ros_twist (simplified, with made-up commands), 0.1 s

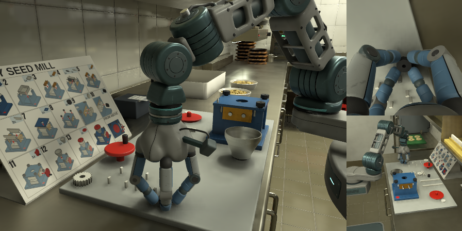R 493 283 884, 0 0 -100, 91 41 0, 25, tips 0 -21 157, 20 0 158, 0 23 157, -22 0 158. Base. Camera 308 717 1199, 35 -89 -30, -93 -37 1

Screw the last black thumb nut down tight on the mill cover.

twist: {linear: {x: 0.000, y: 0.000, z: 0.000}, angular: {x: 0.00, y: 0.00, z: 0.00}}
gripper: {position: 0.023}
thumb: {thumb_x: 0.000, thumb_y: -0.016, thumb_z: 0.001}
index: {index_x: 0.024, index_y: 0.000, index_z: 0.003}
middle: {middle_x: 0.000, middle_y: -0.021, middle_z: 0.006}
ring: {ring_x: -0.021, ring_y: 0.000, ring_z: 0.002}
cmd_vel: {linear: {x: 0.000, y: 0.000}, angular: {z: 0.00}}
